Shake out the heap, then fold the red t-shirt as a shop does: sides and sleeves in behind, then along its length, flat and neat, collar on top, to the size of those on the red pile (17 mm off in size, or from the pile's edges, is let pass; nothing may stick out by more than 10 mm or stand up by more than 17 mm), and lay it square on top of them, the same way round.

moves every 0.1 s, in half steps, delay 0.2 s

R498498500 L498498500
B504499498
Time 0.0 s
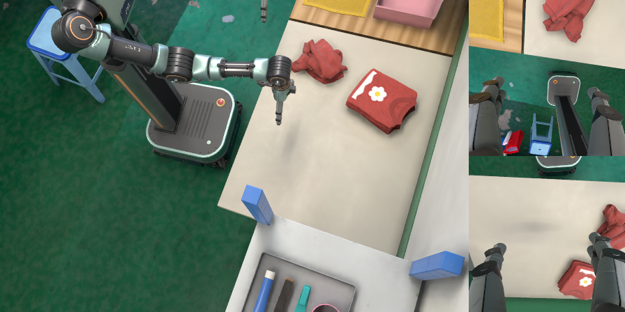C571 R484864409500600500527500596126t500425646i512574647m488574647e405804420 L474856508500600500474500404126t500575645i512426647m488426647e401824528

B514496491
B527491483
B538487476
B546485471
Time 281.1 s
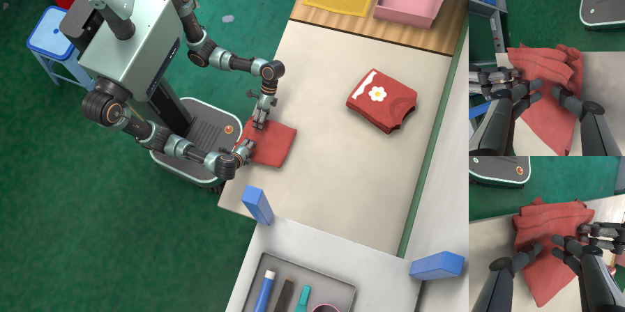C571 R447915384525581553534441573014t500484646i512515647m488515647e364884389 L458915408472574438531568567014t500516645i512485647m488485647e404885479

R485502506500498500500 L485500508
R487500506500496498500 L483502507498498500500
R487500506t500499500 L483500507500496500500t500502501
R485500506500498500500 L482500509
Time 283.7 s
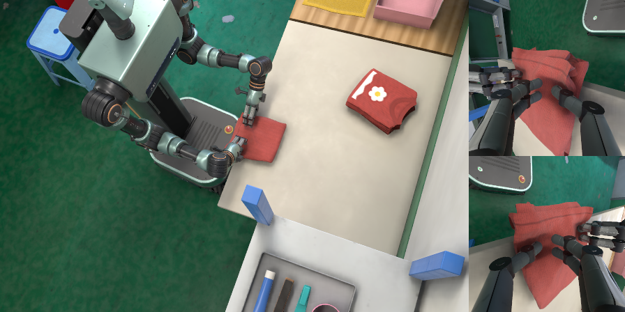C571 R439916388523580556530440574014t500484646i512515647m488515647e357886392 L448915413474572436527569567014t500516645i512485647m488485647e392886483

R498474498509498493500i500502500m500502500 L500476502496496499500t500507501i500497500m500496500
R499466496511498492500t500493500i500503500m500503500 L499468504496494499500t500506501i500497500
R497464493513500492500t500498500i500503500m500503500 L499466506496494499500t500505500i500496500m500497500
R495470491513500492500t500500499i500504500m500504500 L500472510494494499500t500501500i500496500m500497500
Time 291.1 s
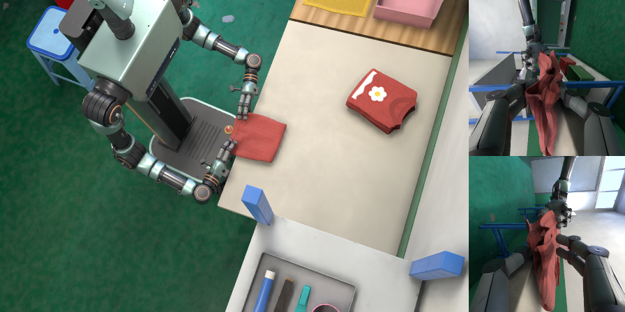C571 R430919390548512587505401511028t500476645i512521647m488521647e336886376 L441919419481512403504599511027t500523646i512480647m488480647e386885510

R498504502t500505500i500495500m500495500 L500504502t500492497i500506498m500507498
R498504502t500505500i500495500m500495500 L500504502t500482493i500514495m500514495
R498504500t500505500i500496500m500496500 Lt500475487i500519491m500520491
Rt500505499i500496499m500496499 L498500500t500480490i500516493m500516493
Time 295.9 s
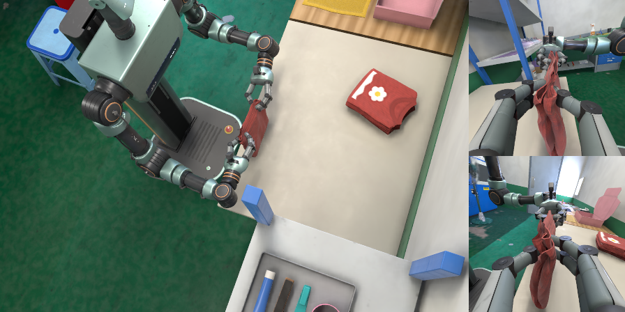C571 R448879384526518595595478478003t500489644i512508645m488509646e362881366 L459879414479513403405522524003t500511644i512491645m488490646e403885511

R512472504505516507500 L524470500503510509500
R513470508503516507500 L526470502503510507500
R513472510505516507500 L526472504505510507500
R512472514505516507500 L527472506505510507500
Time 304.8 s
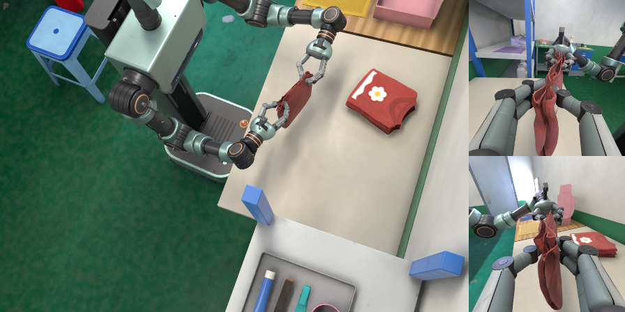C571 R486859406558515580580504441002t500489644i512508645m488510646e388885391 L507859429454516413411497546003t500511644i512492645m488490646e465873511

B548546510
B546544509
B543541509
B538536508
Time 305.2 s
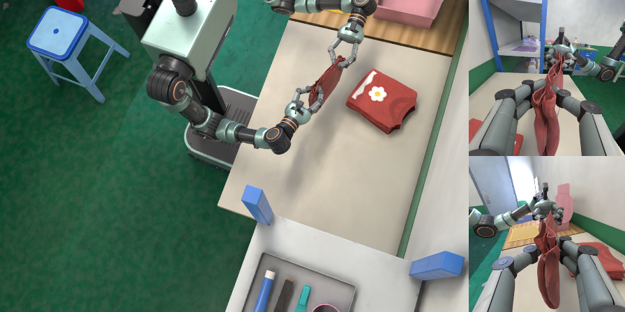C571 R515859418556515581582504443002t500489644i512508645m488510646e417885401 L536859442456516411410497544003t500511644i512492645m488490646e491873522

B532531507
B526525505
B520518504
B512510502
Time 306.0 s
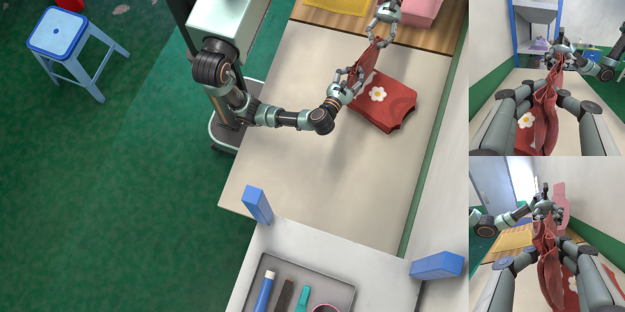C571 R546859432553515583584504446002t500489644i512508645m488510646e448885411 L566859456459516410409497541003t500511644i512492645m488490646e518874535

hold
hold
hold
hold
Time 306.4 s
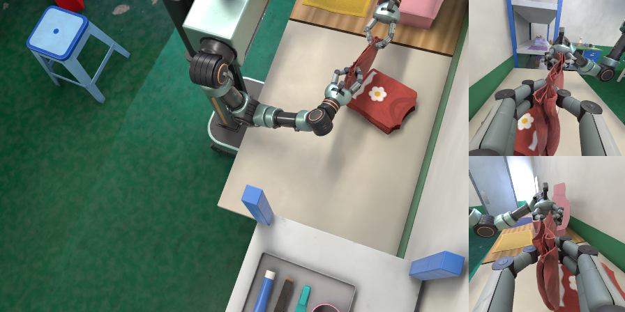C571 R545859432553515583584504446002t500489644i512508645m488509646e448885411 L565859456459516410409497541003t500511644i512492645m488490646e518874535

hold
hold
hold
hold
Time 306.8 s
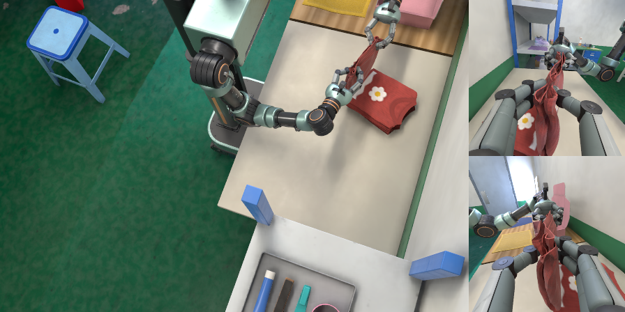C571 R545859432553515583584504446002t500489644i512508645m488509646e448885411 L565859456459516410409497541003t500511644i512492645m488490646e518874535

R498498500
hold
hold
hold
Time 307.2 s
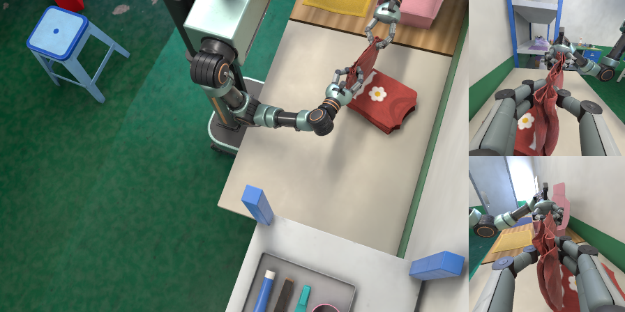C571 R545859432553515583584504445002t500489644i512508645m488509646e448885411 L565859456459516410409497541003t500511644i512492645m488490646e518874535

hold
hold
hold
hold
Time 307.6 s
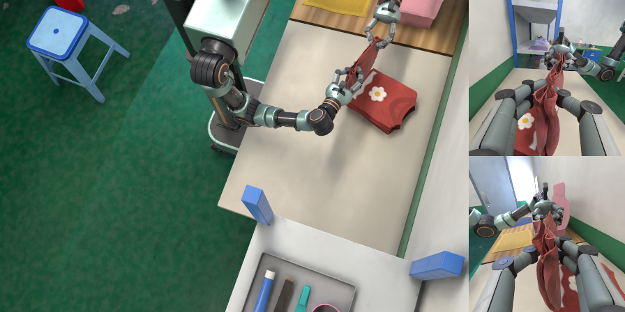C571 R545859432553515583584504446002t500489644i512508645m488509646e448885411 L565859456459516410409497541003t500511644i512492645m488490646e518874535

hold
hold
R498500500 L498500500
R496502499500502500500
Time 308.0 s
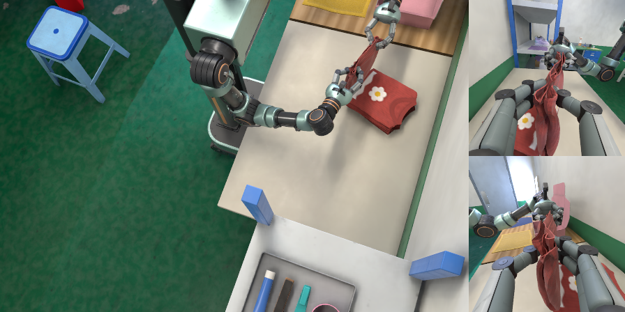C571 R545859432553515583584504446002t500489644i512508645m488509646e448885411 L565859456459516410409497541003t500511644i512492645m488490646e518874535

R496504499500504500500 L498504500500502500500
R496506497502506502500 L498508498502504502500
R498510498502508502500 L498510498502506502500
R499512496502508502500 L499510496502506502500
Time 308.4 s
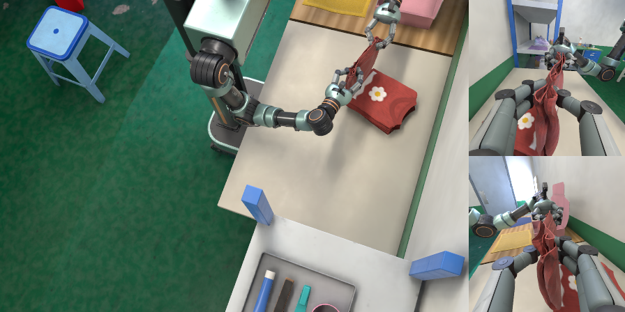C571 R545860432555515582583504444002t500489644i512508645m488510646e447885412 L565860456459516410409497541003t500511644i512492645m488490646e518874535

R499512496500508500500 L501510496502504502500
R499512496500508502500 L501512496502504500500
R499512496502510502500 L503512496502506500500
R501510494502508502500 L503508494502506502500
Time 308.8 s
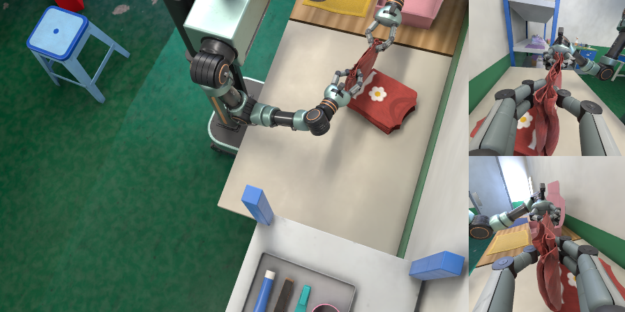C571 R546862431559515579580505440002t500489644i512508645m488510646e444886413 L565862455455516412411495545003t500511644i512492645m488490646e519873532

R501510494502508502500 L503508492504504503500
R503508492504506503500 L505510493504500503500
R506508491503506505500 L508508491505498505500
R510508489503504507500 L510508489505496505500
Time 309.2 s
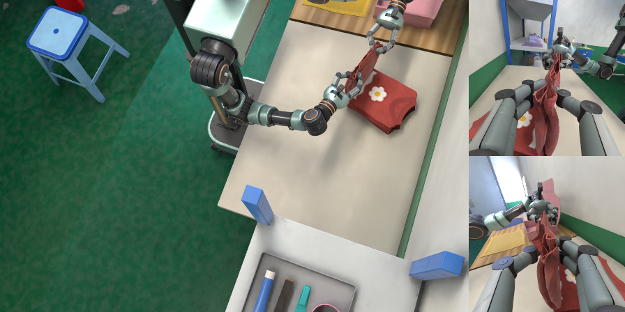C571 R546865430563516576576507435002t500489644i512508645m488510646e442886415 L566865454452517414413493548003t500511644i512492645m488490646e521872529

R514508486505504507500 L514508486505496505500
R517508484505504507500 L516508486505496507500
R517508484505504507500 L516506486505496507500
R517510484505504507500 L516510486507496505500
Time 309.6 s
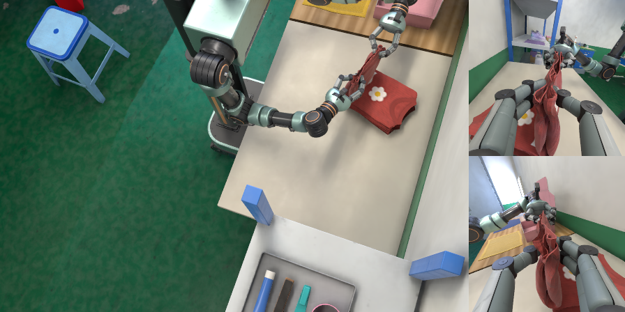C571 R549867427565516574573512433002t500489644i512508645m488510646e442886413 L569867452453518414412488546003t500511644i512492645m488490646e522871526

R516512486505506507500 L516512486507492505500
R516512486505508509500 L517512484507490505500
R517514484505508509500 L517514484507490507500
R517516483505508509500 L519516485507488507500
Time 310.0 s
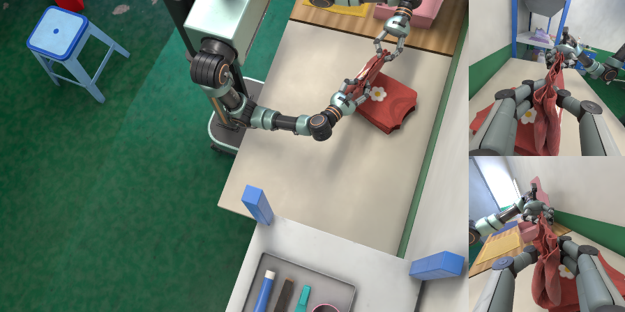C571 R553870424567517572570519431002t500490644i512508645m488510646e444886411 L573870448455520413411482542003t500511644i512492645m488490646e524870523

R517518484505508509500 L518516487509488508500
R517518484505508509500 L516516486509488508500
R514516486507508509500 L514516486507490505500
R514514488507508509500 L514516488507490505500
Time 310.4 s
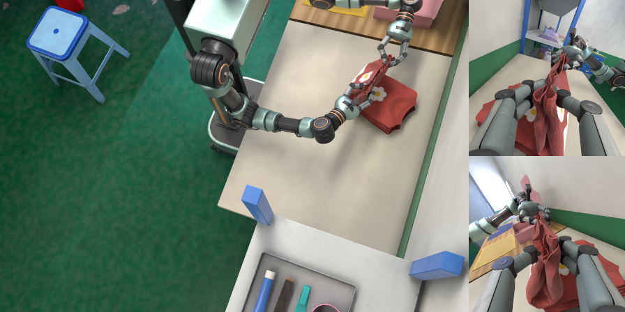C571 R557874421570519569565526428002t500490644i512508645m488510646e446885409 L578874445461523411409475533003t500511644i512492645m488490646e525869521

R514514488504510511500 L514512488509490506500
R512514490504510511500 L514512490509488508500
R510514489504508511500 L512514490509488508500
R510514489505508509500 L510514491509490506500t500479489
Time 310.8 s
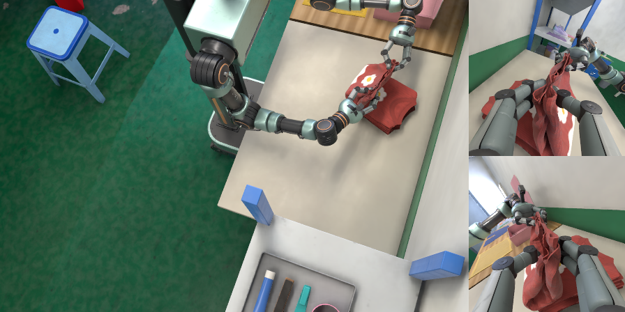C571 R561878418572521566558533426002t500490644i512508645m488510646e447885409 L581877442467526410408469525003t500511644i512492645m488490646e525869519

R512512490507508509500 L510512491509490506500
R510512491506508511500 L510512491509488506500
R508510491505508509500 L507512493507490505500
R505510493503508509500 L507508493507492505500
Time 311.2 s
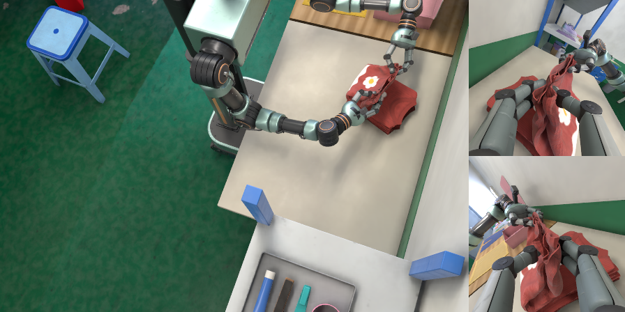C571 R564881416575524562551541424002t500490644i512508645m488510646e449884409 L584881440472531409408463516003t500511644i512492645m488490646e525869518

R503506496 L505504497505494505500
R500502498501502504500 L502502498504496503500
R498500500502502502500
R498498500
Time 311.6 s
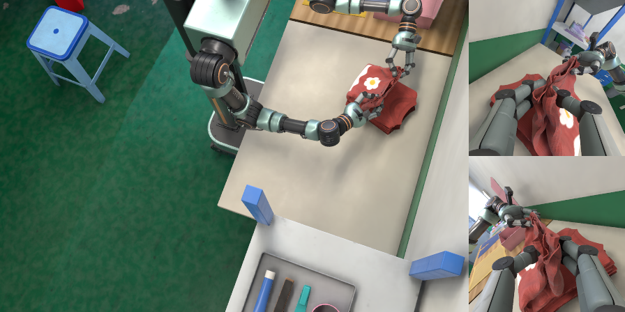C571 R566883414576527559545545423002t500490644i512508645m488510646e449884409 L586883438476534409409459508003t500511644i512491645m488490646e524869516

hold
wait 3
R498500498 L500500500500498500500
R501502496502502502500 L500502498502496502500
R503504494503504507500 L503504496506494503500
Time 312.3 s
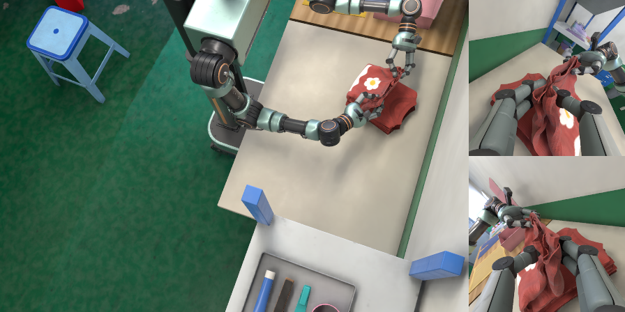C571 R566884414576527559544546423002t500490644i512508645m488510646e449884409 L586884438477535409409459507003t500511644i512491645m488490646e524869516

R507506493504506511500 L507506493508492503500
R510510491504508513500 L510510491509492506500
R510512491504508513500 L510512491511490508500
R510514489504508513500 L511512492511490506500
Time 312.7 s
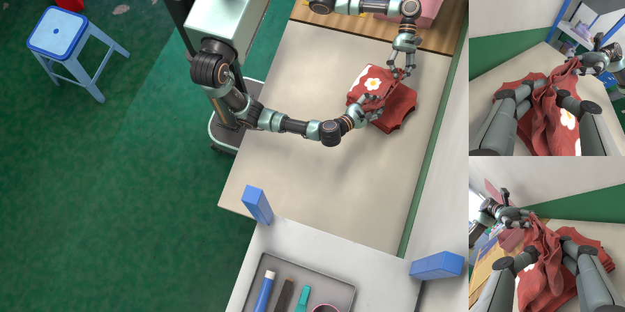C571 R567885413576529558539549423002t500490644i512508645m488510646e451884409 L587885437480537409410457502003t500511644i512491645m488490646e524869516

R510514489506510513500 L511514492511488506500
R510514491506510515500 L510514491513488506500
R508514491504510515500 L508514491513488508500
R508514491504508515500 L510512491513490508500
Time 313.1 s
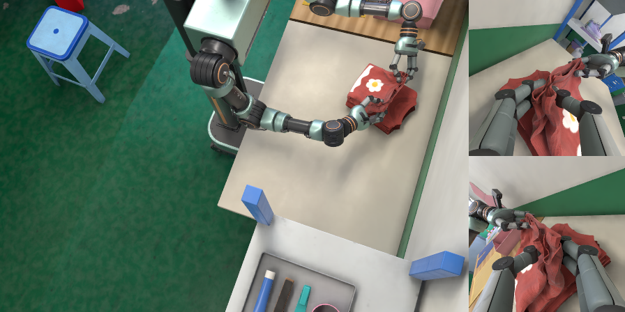C571 R570888411577534554530556422002t500490644i512508645m488510646e453883409 L590888435484543411412453492003t500510644i512491645m488490646e524869513

R507514493506508515500 L509514493513492508500
R507516493507508517500 L509514493513492508500
R507516493507510517500 L507516493515492510500i500516492
R507514493507510517500 L507514493515492510500m500518491
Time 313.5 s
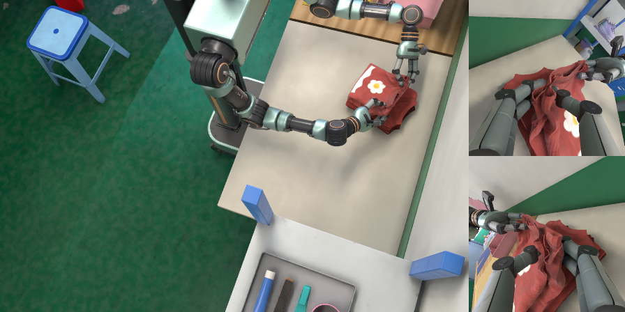C571 R572892409576541551518561423002t500490644i512508645m488510646e455882409 L592892433488551415416449482003t500510644i512491645m488490646e525868510

R505514493507508517500 L507514495515492508500
R505512493505508517500 L507512497513492508500
R505512495505506517500 L505510497513492508500
R503510496506506515500 L505510497511494508500
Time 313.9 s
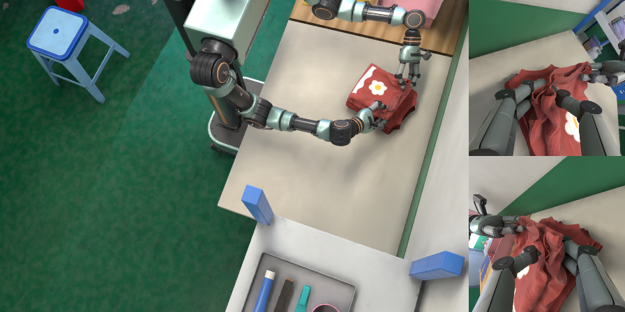C571 R574896408573548549505567426002t500490644i512508645m488510646e459881408 L594896431488559420421445472003t500510644i512491645m488490646e527865507

R503508494504504513500 L505508497509496508500
R501506496502504511500 L504506499507496505500
R501506496504504511500 L502506498507496505500
R500504498504504511500 L502504498507498505500
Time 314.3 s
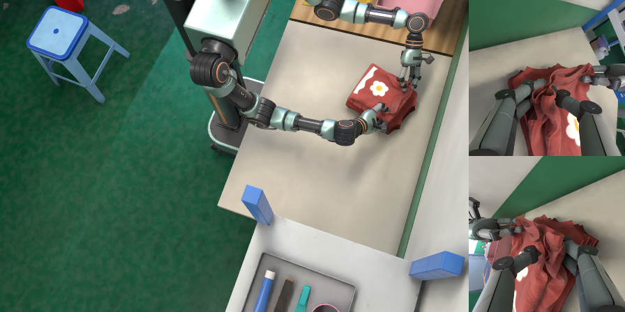C571 R576899407570554548495570429002t500490644i512508646m488510646e462880408 L596899430488564424426443464003t500510644i512491645m488490646e528863504

R501502496503502509500 L502502500507498505500
R498500498501502506500 L502500502505498505500
R498500498 L500498502
R498498500500500502500
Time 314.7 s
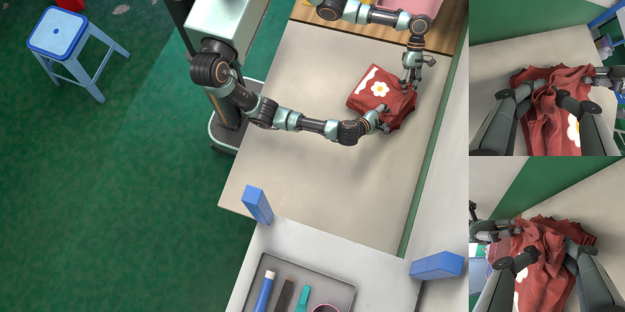C571 R577900406567557548488572431002t500490644i512509646m488510646e464879407 L596901430486567427429442460003t500510644i512491645m488490646e530860502

L498498502
hold
hold
hold
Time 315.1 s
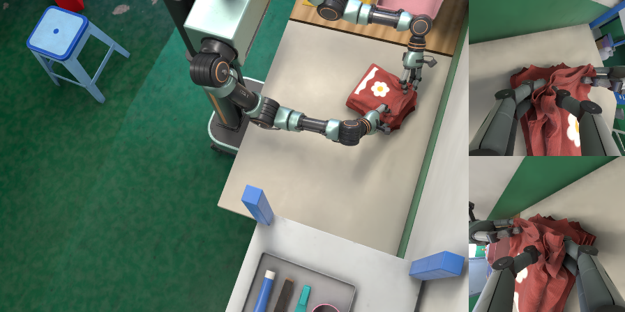C571 R577901406566558548486571431002t500490644i512509646m488510646e465878407 L597901430486568428430442459003t500510644i512491645m488490646e531859502

hold
R496496499500500500500t500520489i500484492m500482491 L498496502500500500500t500480490i500515493m500517492
R498494500502500500500t500512494i500491496m500489495 L496496501500500502500t500488494i500509496m500511495
R498494500504500501500t500500499i500501500m500500499 L496494499502500502500t500500499i500499500m500500499
R498494500t500493502i500507501m500506500 L498494500502500502500t500507502i500493501m500494500
R496494499502500502500t500490502i500510501m500509500 L496494499501502504500t500510502i500490501m500492500
R498494502504498503500 Li500491501
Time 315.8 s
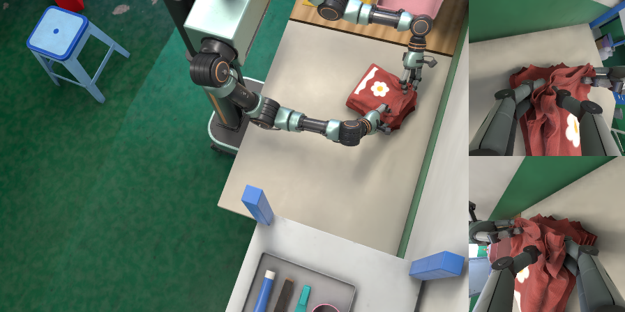C571 R577900406565558549486573433005t500489644i512510646m488511646e465878406 L596900429485568428431441459006t500512644i512490646m488488646e531859502

R498494502t500492500i500508500m500507500 L496494499501500504500t500508500i500492500m500493500
R498494500504500503500t500496500i500504500m500504500 L496494499501500504500t500504500i500496500m500496500
R496494497506500503500t500496500i500504500m500505500 L498494500501502504500t500504500i500496500m500496500
R496494497506498503500t500497500i500504500m500504500 L500494502501502504500t500504500i500496500m500496500
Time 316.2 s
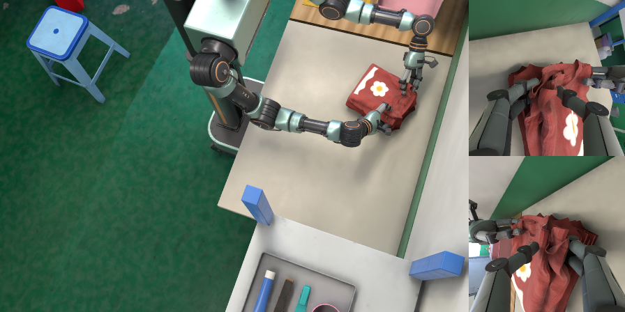C571 R577900406564558550485574434024t500478645i512520647m488520646e466878406 L596900429482568429433439458025t500522645i512480647m488480646e532857501

R495494495t500496500i500505500m500505500 L500492502501500504500t500504500i500496500m500496500
R495492495504500503500 L500494502501500504500t500504500i500496500m500496500
R493494495t500496500i500504500m500504500 L499494504502500502500t500504500i500496500m500496500
R495494495t500496500i500504500m500504500 L499494504t500504500i500496500m500496500
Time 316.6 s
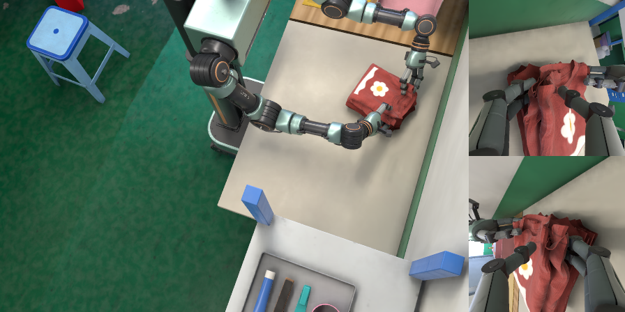C571 R576899405562558553484576436033t500474645i512525647m488525646e466877404 L597899429479568430434437458034t500526645i512475647m488475646e534855500

R493494495t500495500i500504500m500505500 L499496506502500500500t500504500i500496500m500496500
R491494492500500502500i500503500 L503494507t500503500i500496500m500496500
R491496490t500496500i500504500m500504500 L503494507502500500500t500504500i500496500m500496500
R491494490t500496500i500504500m500504500 L503496507502498500500i500496500m500496500
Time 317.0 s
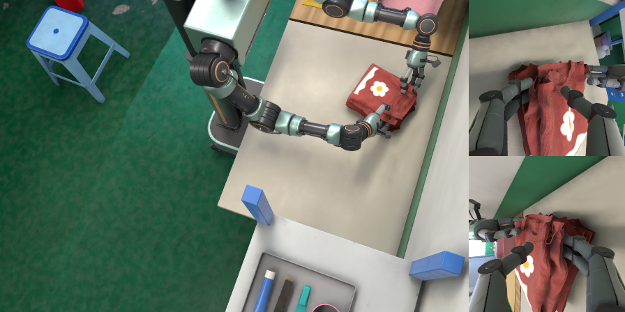C571 R575898404562558553483576437043t500469646i512529647m488530647e466877402 L597898430479569431435437457043t500531645i512471647m488471647e535853500

R491494492500500502500t500496500i500504500m500504500 L503494507t500504500i500496500m500496500
R491494492t500496500i500504500m500504500 L501494506502500498500t500504500i500496500m500496500
R491494492498502502500t500497500i500504500m500504500 L501494506i500496500m500496500
R491496492t500496500i500504500m500504500 L501496506t500504500i500496500m500496500
